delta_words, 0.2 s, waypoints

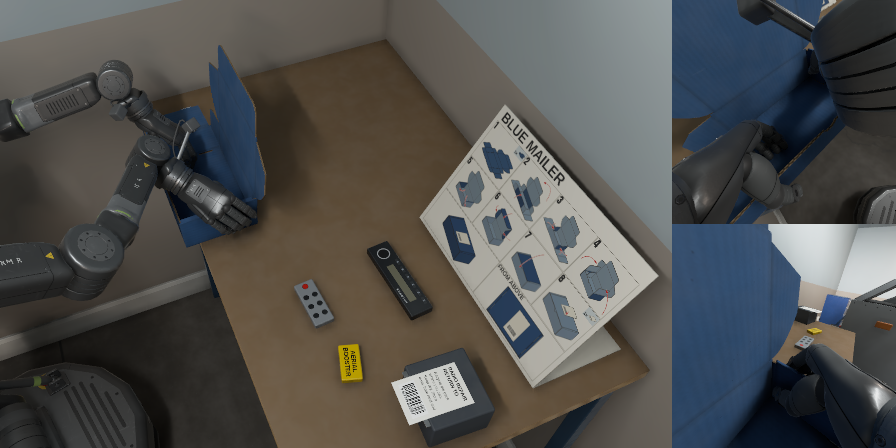R -183 1042 860, 55 82 15, 63 -28 -72, 3, tips 18 40 123, 21 61 126, 3 55 125, -12 51 120, -28 54 109. L -367 1055 990, -13 93 -33, -98 -16 -8, 55, tips 16 -11 124, 21 -81 125, 5 -81 124, -11 -76 120, -27 -78 110. Base. Camera 1941, 0 78 62, 100 0 0

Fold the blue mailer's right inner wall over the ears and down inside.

R up 4 tipaway 8 cw 1 tipleft 4 close 3t501525488i499481493m501493496r500500500l500500500 L left 7 down 16 near 1 tipnear 1 tipleft 3 close 1t499498500i500500500m500499501r499500501l500500500 B500500500
